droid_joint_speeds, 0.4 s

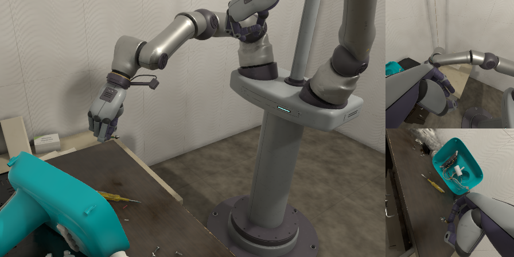R joints -17 78 33 -25 39 -7, 775 -38 811, 8 -15 -99, 86 50 0, 0, tips 17 42 113, 24 57 114, 5 32 79, -11 28 71. L joints -10 30 56 19 92 -22, 473 156 1112, -53 -24 -81, -66 72 22, 17, tips 16 -34 137, 24 -69 138, 6 -68 138, -11 -31 88. Camera 1171 747 1340, -58 -65 -49, -76 65 5

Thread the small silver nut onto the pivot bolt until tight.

[0.07, 0.14, 0.10, -0.24, -0.34, 0.08, 1.00, 0.000, 0.000, 0.000, 0.000, 0.000, 0.000, 0.000, 0.000, 0.000, 0.000, 0.000, 0.000, 0.00, 0.00, 0.00, 0.00, 0.00, 0.00, 0.83, 0.000, 0.000, 0.000, 0.000, 0.000, 0.000, 0.000, 0.000, 0.000, 0.000, 0.000, 0.000]
